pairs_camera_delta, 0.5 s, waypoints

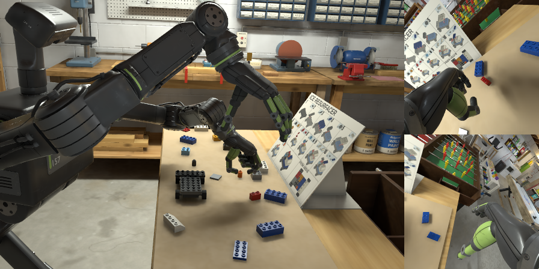R 103 -11 730, -5 94 33, 97 12 -21, 96, tips 15 -12 123, 21 106 124, 4 106 125, -13 107 122, -28 104 102. L 124 124 1132, -5 94 33, -100 -2 -9, 14, tips 17 -26 106, 17 -68 107, 6 -43 74, -10 -41 66, -22 -39 59. Base. Camera 563, 5 -94 -33

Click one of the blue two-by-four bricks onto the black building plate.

R: position x=+0 y=+0 z=+0 | L: position x=+57 y=+17 z=-13 rotation rx=+1.9 ry=-31.3 rz=-11.5 grip=+1 thumb thumb_x=+0 thumb_y=+0 thumb_z=+0 index index_x=+0 index_y=+0 index_z=+0 middle middle_x=+0 middle_y=+0 middle_z=+0 ring ring_x=+0 ring_y=+0 ring_z=+0 little little_x=+0 little_y=-1 little_z=-1 | base forward=+0 left=+0 turn_left=+0.0
